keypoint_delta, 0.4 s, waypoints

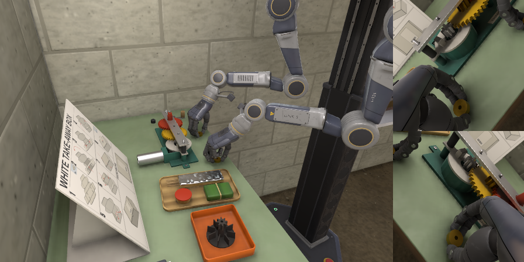R 18 586 976, 0 100 0, -77 0 -64, 20, tips 15 30 124, 24 65 125, 6 64 125, -10 40 63, -21 40 56. L 81 586 796, 0 100 0, 100 0 -1, 19, tips 15 -29 124, 24 -63 125, 6 -64 125, -10 -40 63, -21 -39 57. Base. Camera 601, 0 51 86, 100 -1 0

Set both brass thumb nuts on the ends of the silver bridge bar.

R496470501488499491511499510t501513496i499493498m500494497r500500496l500500498 L495479500485500501515500499t501485496i499508498m500508497r500500496l500500497 B500500500
